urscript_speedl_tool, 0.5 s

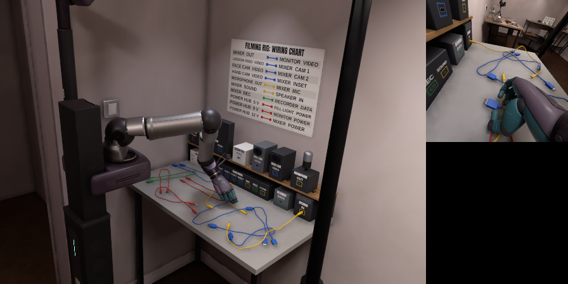R 131 841 1514, 36 91 18, 44 0 -90, 17, tips 17 24 107, 17 70 108, 6 44 74, -10 40 66, -22 39 59. Base. Camera 858, 2 34 94, 100 -5 0

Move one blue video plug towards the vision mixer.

speedl(in_tool([-0.007, 0.002, 0.020, 0.00, 0.00, 0.00]), a=5)
rq_move(210)
set_thumb([0.000, 0.000, 0.000])
set_index([0.000, 0.000, 0.000])
set_middle([0.000, 0.000, 0.000])
set_ring([0.000, 0.000, 0.000])
set_little([0.000, 0.000, 0.000])
set_base([0.000, 0.000, 0.000])
